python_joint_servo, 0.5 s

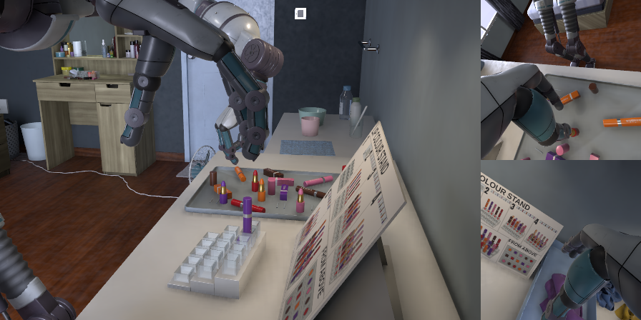R joints 112 75 -80 129 -116 75 -123, 622 -309 332, 0 0 -100, 100 0 0, 119, tips 21 -14 152, 30 130 154, 6 130 155. L joints 125 72 -122 114 108 -68 -100, 524 371 109, 21 16 -97, 65 72 26, 17, tips 21 -32 153, 23 -84 155, 8 -54 93. Torso joints 474. Base. Camera 793 -796 462, -22 93 -30, 97 23 0
right.servo_j([1.956, 1.307, -1.403, 2.250, -2.020, 1.311, -2.155])
right.gripper.move(0.119)
right.move_thumb(0.021, -0.014, 0.152)
right.move_index(0.030, 0.130, 0.154)
right.move_middle(0.006, 0.130, 0.155)
left.servo_j([2.185, 1.249, -2.137, 1.991, 1.890, -1.192, -1.742])
left.gripper.move(0.017)
left.move_thumb(0.021, -0.032, 0.153)
left.move_index(0.023, -0.084, 0.155)
left.move_middle(0.008, -0.054, 0.093)
torso.move(0.474)
base.move(0.000, 0.000, 0.000)

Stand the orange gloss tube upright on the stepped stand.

right.servo_j([1.954, 1.307, -1.404, 2.250, -2.021, 1.309, -2.155])
left.servo_j([2.062, 1.090, -2.153, 1.720, 1.947, -1.599, -2.057])
left.move_index(0.023, -0.083, 0.155)
